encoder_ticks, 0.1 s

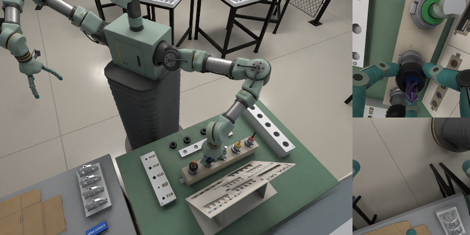R joints -25 134 20 118 -79 74 107, 397 -335 319, 0 0 -100, 0 100 0, 142, tips 0 -82 147, 71 41 147, -71 41 147. L joints 29 103 -55 117 -111 73 99, 271 534 135, 0 0 -100, -20 98 0, 36, tips 0 26 146, 22 -13 146, -23 -12 146. Torso joints 417. Base. Camera 724 598 1044, -52 -28 -80, -49 87 1
1763,3574,2275,3389,1154,2894,3264,142,0,-82,147,71,41,147,-71,41,147,2373,3224,1423,3374,786,2880,3170,36,0,26,146,22,-13,146,-23,-12,146,417,0,0,2048

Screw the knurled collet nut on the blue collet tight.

1760,3573,2274,3391,1152,2890,3267,142,0,-82,147,71,41,147,-71,41,147,2369,3225,1422,3374,789,2866,2816,21,0,17,143,11,-6,142,-13,-8,142,419,0,0,2048
